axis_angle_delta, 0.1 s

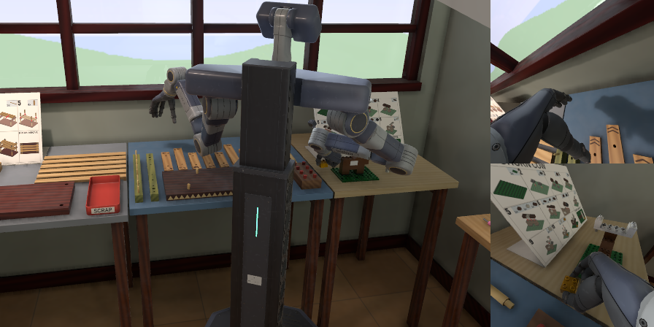R 469 -107 45, 45 36 -82, 63 -78 0, 14, tips 15 26 124, 15 67 125, 6 44 63, -10 41 57, -22 41 51. L 434 581 166, 0 0 -100, -50 -87 0, 96, tips 15 12 123, 21 -106 124, 4 -106 125, -13 -107 122, -28 -104 102. Base. Camera -1363 -300 804, 88 25 -39, 29 -96 3

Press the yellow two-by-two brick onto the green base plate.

right position: -3.2 -1.3 2.2; rotation: -0.03 0.06 -1.00 1.0; gripper: 0.0; thumb: 0.2 2.3 -0.7; index: 0.4 -2.3 -0.8; middle: 0.0 0.1 -0.1; ring: 0.0 0.2 -0.1; little: 0.0 0.1 -0.1
left position: 0.0 0.0 0.0; rotation: 0.93 -0.36 0.03 0.1
base: 0.0 0.0 0.0
